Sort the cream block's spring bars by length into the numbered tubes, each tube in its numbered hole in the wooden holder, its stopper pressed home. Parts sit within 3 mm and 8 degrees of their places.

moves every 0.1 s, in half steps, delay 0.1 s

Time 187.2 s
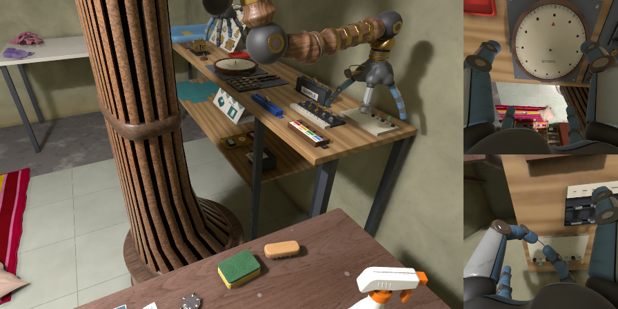C534 R619618492499600499541501591021t500479663i626500671m500520662r374500672e523550453 L490597679500600500596500473195t500610679i610500679m500390679r390500679e483539575

R552524483501490498500
R540518486501494498500
R527512490503496499500
R512504497
hold
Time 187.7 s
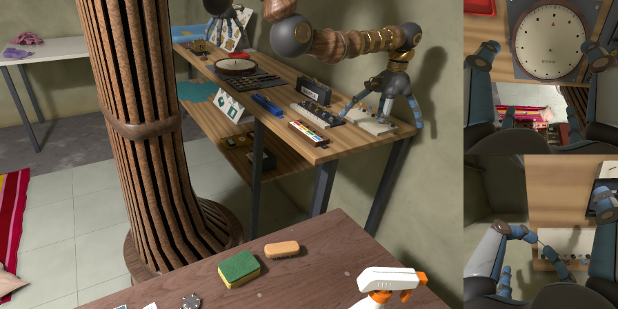C534 R633624488499600500534500594021t500479663i626500671m500520662r374500672e537545448 L490597679500600500596500473195t500610679i610500679m500390679r390500679e483539575

hold
hold
hold
hold
R495498502
R495496502
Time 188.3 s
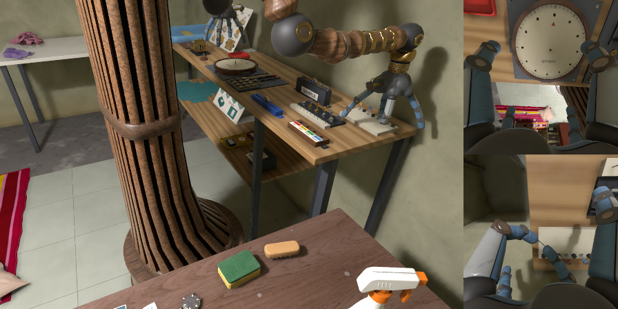C534 R633624488500600500534500594021t500479663i626500671m500520662r374500672e537545447 L490597679500600500596500473195t500610679i610500679m500390679r390500679e483539575

hold
hold
hold
R496510498
R496522498
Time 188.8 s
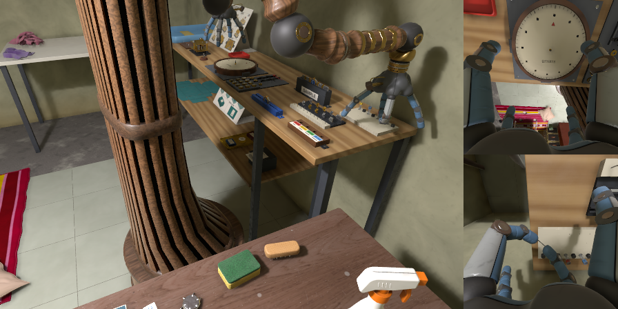C534 R633624488500600500534500594021t500479663i626500671m500520662r374500672e536545448 L490597679500600500596500473195t500610679i610500679m500390679r390500679e483539575

R498528499
R499528497
R496526498499502497500
R496524498
R496520500
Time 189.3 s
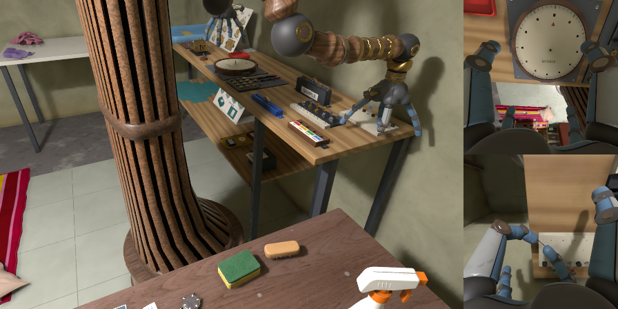C534 R633633487500600500535500594021t500479663i626500671m500520662r374500672e537545449 L490597679500600500596500473195t500610679i610500679m500390679r390500679e483539575

R498514499500500500500
R498508499m500497499
hold
hold
hold
